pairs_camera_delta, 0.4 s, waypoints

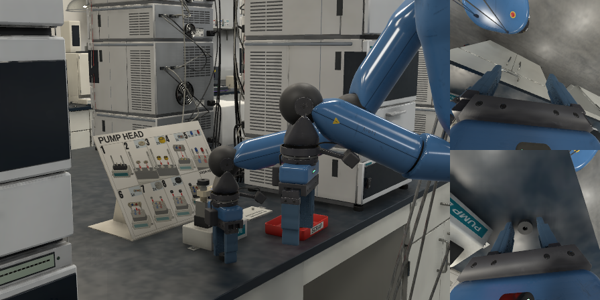R 0 247 1397, 1 98 17, 44 15 -88, 48. L 131 141 1050, 0 98 18, -36 17 -92, 94. Base. Camera 506, 0 -98 -18

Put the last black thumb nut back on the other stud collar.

R: position x=+0 y=+3 z=+0 rotation rx=+0.5 ry=+0.2 rz=+0.4 grip=-40 | L: position x=+0 y=+0 z=+0 | base forward=+0 left=+0 turn_left=+0.0
